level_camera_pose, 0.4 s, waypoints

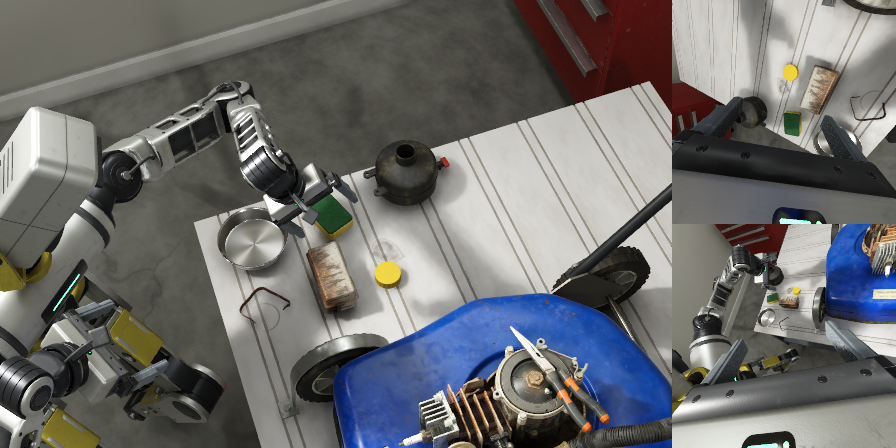R -385 1273 655, 44 64 63, 68 23 -70, 110. L -133 1544 1036, 42 90 14, -84 44 -31, 110. Camera 1823, -6 83 55, 100 7 0
R404818414544564563568523430110 L467886509542590514416544469110

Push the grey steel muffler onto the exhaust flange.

L466926510498599514405503469100
